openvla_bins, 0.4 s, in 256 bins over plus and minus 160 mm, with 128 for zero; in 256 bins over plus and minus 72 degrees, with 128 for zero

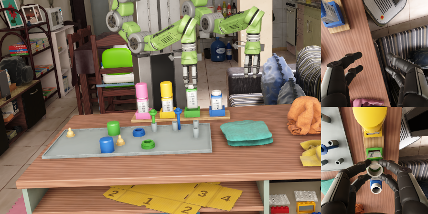R 134 -100 1751, 8 95 30, 15 -31 94, 16, tips 19 -15 146, 18 17 146, -18 16 146, -18 -14 146. L 417 -156 1827, 5 93 36, 35 -35 87, 57, tips 18 36 146, 18 -37 146, -18 -37 147, -18 37 147. Base. Camera 594, -8 -95 -30

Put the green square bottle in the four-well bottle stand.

128 131 129 128 130 129 1 128 128 128 128 128 128 128 128 128 128 128 128 128 128 128 128 128 128 115 128 128 128 128 128 128 128 128 128 128 128 128 128 128 128
